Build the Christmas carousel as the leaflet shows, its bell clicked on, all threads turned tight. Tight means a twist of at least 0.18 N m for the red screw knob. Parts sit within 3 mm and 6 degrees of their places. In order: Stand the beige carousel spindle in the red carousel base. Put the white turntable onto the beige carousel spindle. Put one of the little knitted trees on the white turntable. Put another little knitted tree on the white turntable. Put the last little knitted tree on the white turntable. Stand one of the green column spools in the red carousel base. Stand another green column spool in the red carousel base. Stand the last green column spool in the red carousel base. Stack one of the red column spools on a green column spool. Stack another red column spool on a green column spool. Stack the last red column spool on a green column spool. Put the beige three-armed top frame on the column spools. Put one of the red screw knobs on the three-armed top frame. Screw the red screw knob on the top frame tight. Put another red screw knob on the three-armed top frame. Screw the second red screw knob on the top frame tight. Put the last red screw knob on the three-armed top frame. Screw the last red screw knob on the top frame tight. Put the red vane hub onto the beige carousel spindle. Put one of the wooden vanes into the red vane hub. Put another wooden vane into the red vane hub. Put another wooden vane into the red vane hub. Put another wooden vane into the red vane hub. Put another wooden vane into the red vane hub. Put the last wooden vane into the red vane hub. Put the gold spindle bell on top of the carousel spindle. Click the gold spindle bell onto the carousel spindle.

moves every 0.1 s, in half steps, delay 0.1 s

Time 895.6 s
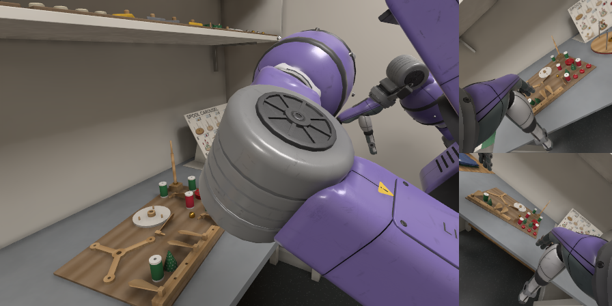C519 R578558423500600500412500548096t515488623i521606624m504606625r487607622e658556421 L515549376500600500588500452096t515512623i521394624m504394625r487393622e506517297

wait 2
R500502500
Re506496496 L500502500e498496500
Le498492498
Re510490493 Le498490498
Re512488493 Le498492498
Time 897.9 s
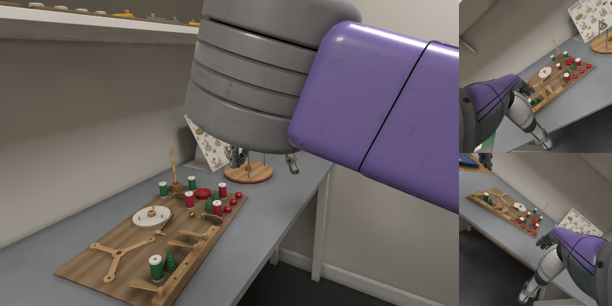C519 R578558423500600500412500548096t515488623i521606624m504606625r487607622e672530410 L515549376500600500588500452096t515512623i521394624m504394625r487393622e506497295

Re512458493 Le508474497
Re510458495 Le510476497
Re508456497 Le512474497
R500498500e508456499 L500498500e516470497
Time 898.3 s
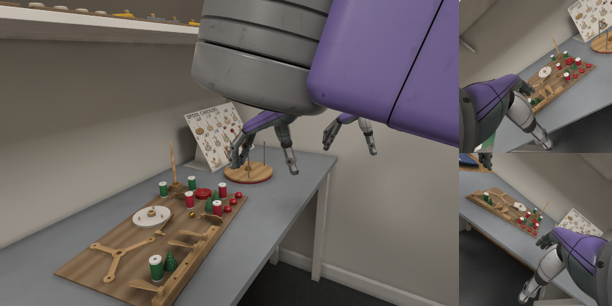C519 R578558423500600500412500548096t515488623i521606624m504606625r487607622e674521409 L515549376500600500588500452096t515512623i521394624m504394625r487393622e508491294

Re506456500 L500500500e518474497
R500498500e504460502 Le518474497
Re502466502 L500500500e516480497
Re502478502 Le510490497
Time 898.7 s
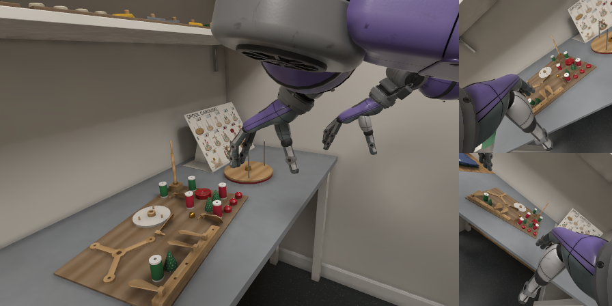C519 R578558423500600500412500548096t515488623i521606624m504606625r487607622e675513410 L515549376500600500588500452096t515512623i521394624m504394625r487393622e512486294

R500494500e502482500 L500494500e510488497
Re502488500 Le508492497
L500494500
hold
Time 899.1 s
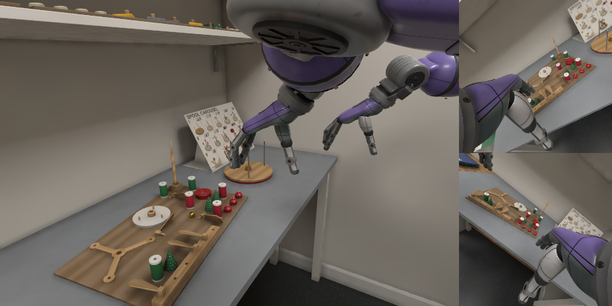C519 R578558423500600500412500548096t515488623i521606624m504606625r487607622e675509410 L516549376500600500588500452096t515512623i521394624m504394625r487393622e514484294

hold
hold
hold
hold
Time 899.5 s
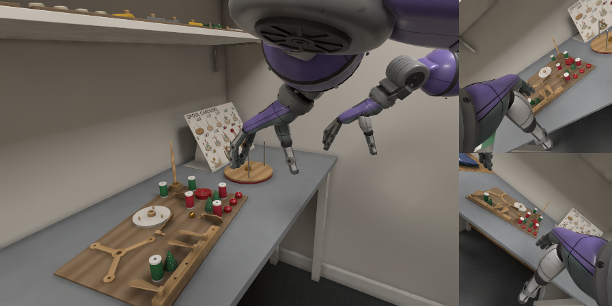C519 R578558423500600500412500548096t515488623i521606624m504606625r487607622e675510410 L515549376500600500588500452096t515512623i521394624m504394625r487393622e513484294

hold
Lr500501500
Li501500500m501500500r500518501
Li502500500r501548490
Li502500500m502500500r502562461
Lr502543450
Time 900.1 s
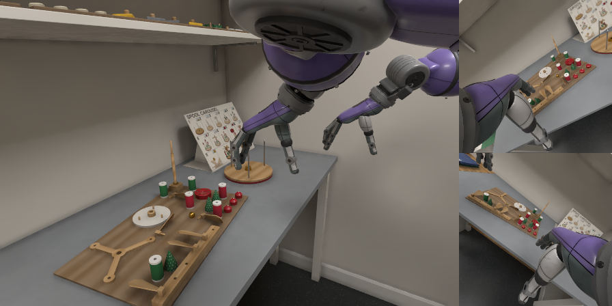C519 R578558423500600500412500548096t515488623i521606624m504606625r487607622e675510410 L515549376500600500588500452096t515512623i522395624m505394625r488430618e513484293

Lr502517462
Lr501502481
Lr500500492
R498498502 L500498498t500498501i501505501m500502500r500500495
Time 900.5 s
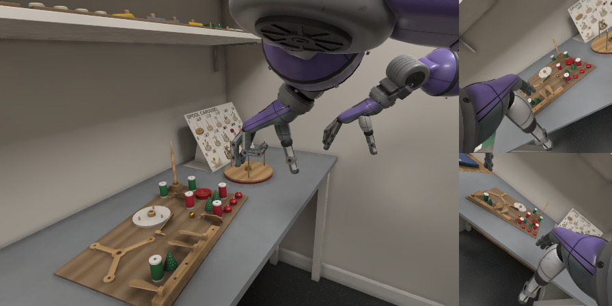C519 R578558423500600500412500548096t515488623i521606624m504606625r487607622e675510410 L515549376500600500588500452096t515512623i523394624m506394625r490460569e513484293

R491486509502508502500 L489484491t500493501i501511501m500508500
R479474519506516506500 L477470477t500489501i500514501m500512500
R468484530510522507500 L455476457500498500500t500487501i500512500m500512500
R460504537512528507500 L436492440500496500500t500488500i500511500m500512500
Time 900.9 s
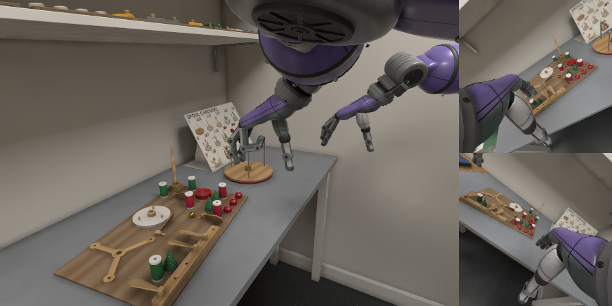C519 R575555426497600503417496555096t515488623i521606624m504606625r487607622e672507413 L512545372500600500588500452083t515503624i524408626m506404625r490460566e511482287

R460518539515530509500 L425506431500496500500t500488500i500511500m500512500e479502423
R464522534515530509500 L423518431500496500500t500488500i500512500m500512500e483506423
R468524530513532509500 L425526431500496500500t500488500i500512500m500512500e485514427
R470528528513532509500e432464528 L427536431500496500500t500489500i500511500m500512500e488522431
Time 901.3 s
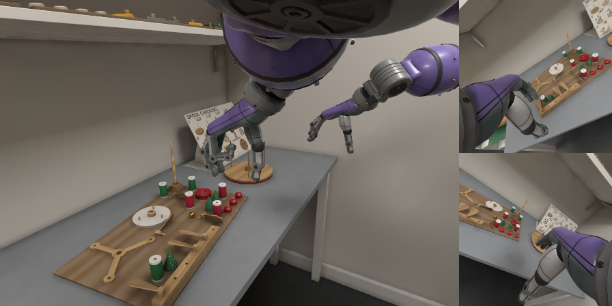C519 R567558434493599514432485572096t515488623i521606624m504606625r487607622e660500419 L496547357500600500589500455053t515488625i524422626m506419625r490460566e507484270

R470528528515532511500e420458527 L432544434500496500500t500490500i500506500m500510500e492526438
R470526530515532511500e407458522 L436550442t500498500i500503500m500505500
R472532526513532509500e397464517 L455552459500498500500t500497500m500503500
R472538526515532509500e386470511 L472552472i500502500
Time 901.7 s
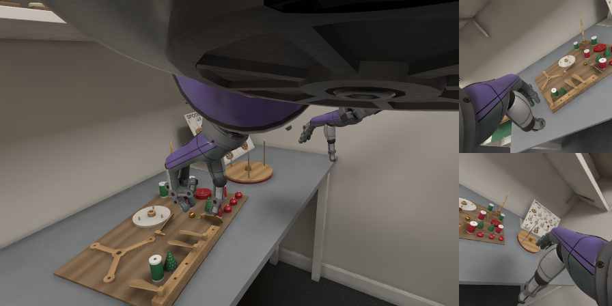C519 R560565441490596526453473584096t515488623i521606624m504606625r487607622e640492424 L482557344500600500590500457035t515479625i524430626m506429625r490460566e506490259

R470542528515530509500e382480504 L487528489500498502500t500491499i499505499m500504499r500500498
R470550528513530509500e379494496 L496512496t500499500i500500499m500501500r500500501
R477550521511528509500e393506489 Lt499500500i500498500m500499500r500500501
R485548513510522507500e413514486 Lt500502500r500500501
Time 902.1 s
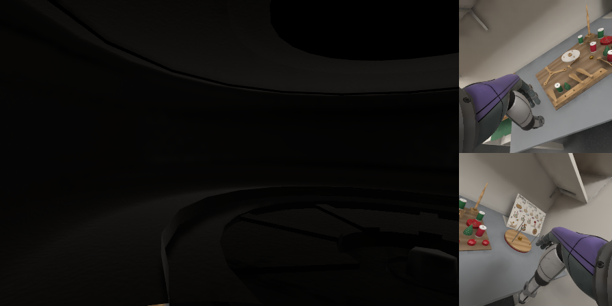C519 R553574447491592537475462589096t515488623i521606624m504606625r487607622e615490423 L479563341500600500591500458027t515475624i523433625m506432625r490460566e506492258

R492532505e447514489
hold
R500500500
hold
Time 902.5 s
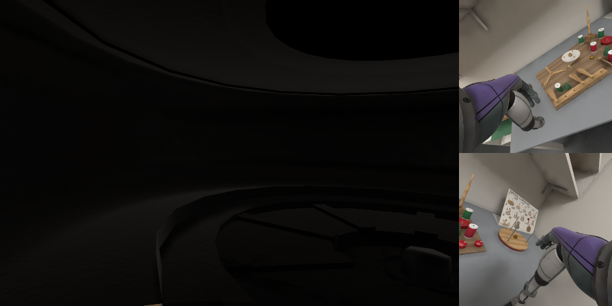C519 R552580449492591541482458589096t515488623i521606624m504606625r487607622e609492422 L479563341500600500591500458031t515476624i524430625m506430625r490460566e506492258

hold
B501499500
B503496500
B505493499
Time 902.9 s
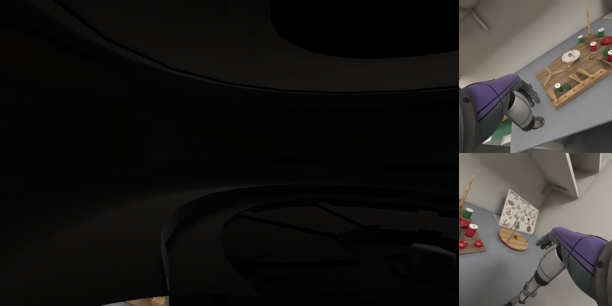C519 R552580449492591541482458589096t515488623i521606624m504606625r487607622e608492423 L479562342500600500591501458031t515476624i524430625m506430625r490460566e506492259

B507491499
B509488499
B511485499
B513483499
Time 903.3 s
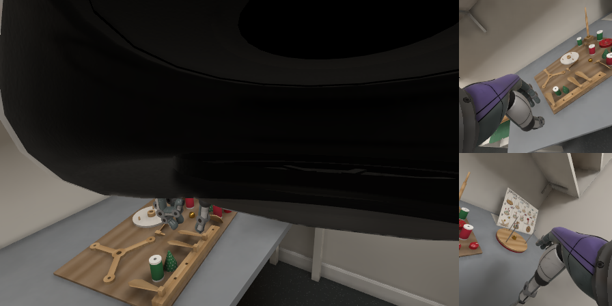C519 R551580456492591541482458589096t515488623i521606624m504606625r487607622e608492429 L478562349500600500591500458031t515476624i524430625m506430625r490460566e505492265

B516480498
B517478498
B519476498
L500500500 B520474498
